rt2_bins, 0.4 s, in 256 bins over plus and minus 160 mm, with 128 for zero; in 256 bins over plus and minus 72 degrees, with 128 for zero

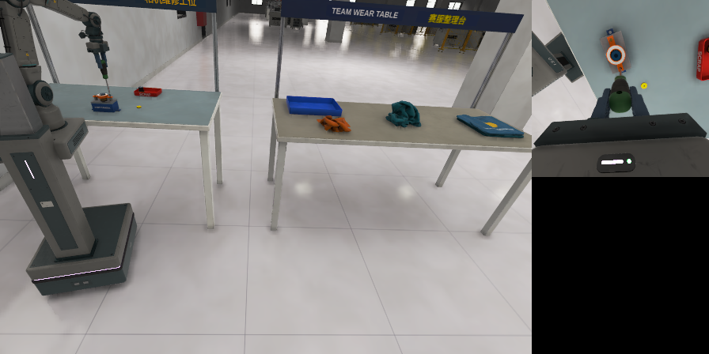R 399 -219 1112, 1 1 -100, 90 -44 0, 31. Base. Camera -1375 -693 1476, 80 -24 -55, -25 -97 6

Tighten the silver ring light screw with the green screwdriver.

0 128 128 134 128 129 78 205 128 128 128
